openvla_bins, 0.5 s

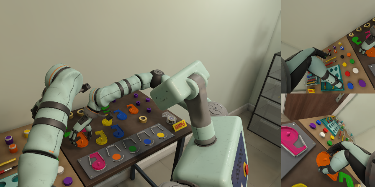R -245 199 934, -6 87 49, -80 26 -55, 44, tips 13 11 104, 18 68 105, 3 67 105. L -281 91 693, -6 87 49, 88 27 -38, 81, tips 13 10 103, 18 -89 104, 3 -90 105. Base. Camera 689, 6 -87 -49

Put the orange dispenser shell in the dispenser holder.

187 128 107 128 126 128 93 128 128 128 128 128 128 128 128 128 128 128 128 128 128 128 255 128 128 128 128 128 128 128 128 128 128 128 128
